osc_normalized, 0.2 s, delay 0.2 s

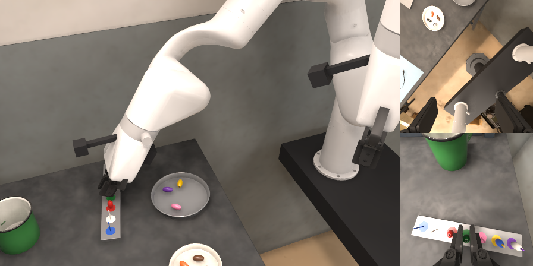R 689 -314 51, 50 -1 -86, -2 -100 0, 11. L 319 -28 301, 0 0 -100, -74 -67 0, 89. Camera 708 296 678, -27 -72 -64, -94 35 0

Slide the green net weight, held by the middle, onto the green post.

[0.001, 0.000, -0.009, 0.000, 0.000, 0.000, 1.00, 0.000, 0.000, 0.000, 0.000, 0.000, 0.000, -1.00]
